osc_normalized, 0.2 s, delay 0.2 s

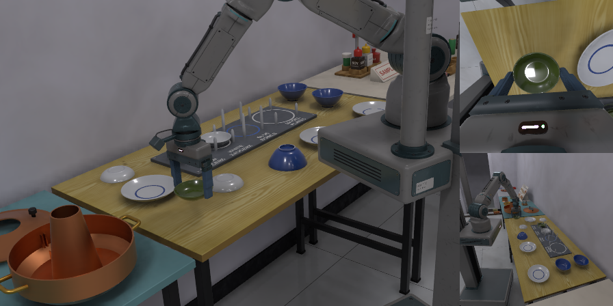R 271 519 72, 0 0 -100, 95 31 0, 97. Base. Camera -896 1017 679, 82 -43 -38, -49 -87 -8

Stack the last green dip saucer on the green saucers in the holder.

[0.231, -0.092, 0.068, 0.000, 0.000, 0.000, -0.58, 0.000, 0.000, 0.000]
